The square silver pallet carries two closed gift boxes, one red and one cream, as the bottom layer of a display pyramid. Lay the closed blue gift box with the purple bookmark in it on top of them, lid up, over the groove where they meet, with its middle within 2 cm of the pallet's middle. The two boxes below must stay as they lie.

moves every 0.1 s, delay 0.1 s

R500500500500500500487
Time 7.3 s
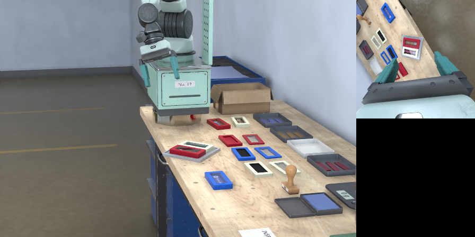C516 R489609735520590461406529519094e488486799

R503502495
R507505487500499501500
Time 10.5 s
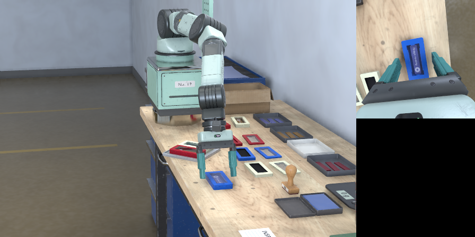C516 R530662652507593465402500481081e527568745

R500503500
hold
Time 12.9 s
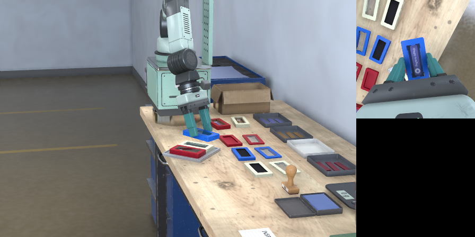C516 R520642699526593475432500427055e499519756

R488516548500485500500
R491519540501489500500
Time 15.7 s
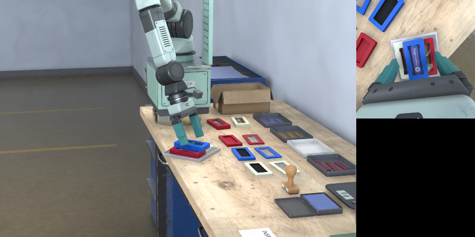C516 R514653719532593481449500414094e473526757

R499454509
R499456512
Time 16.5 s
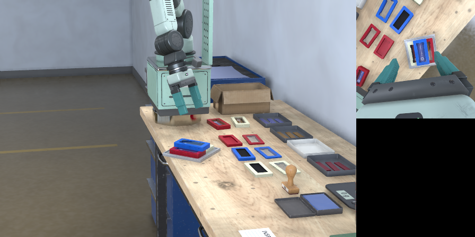C516 R513630725532593481449500414094e481504772

hold
hold
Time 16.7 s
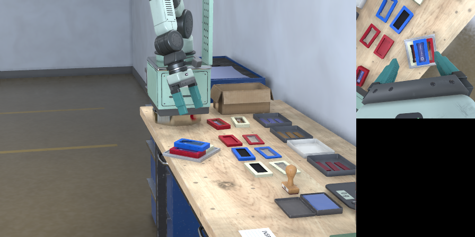C516 R513630725532593481449500414094e481504772

hold
hold
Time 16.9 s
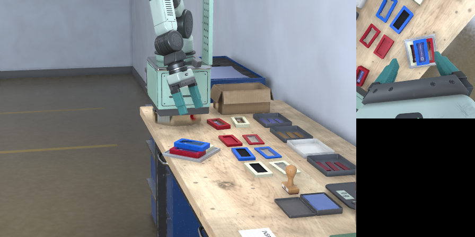C516 R513630725532593481449500414094e481504772

hold
hold
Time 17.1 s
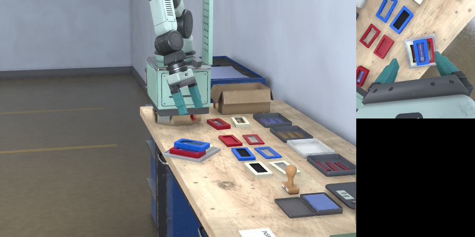C516 R513630725532593481449500414094e481504772

done
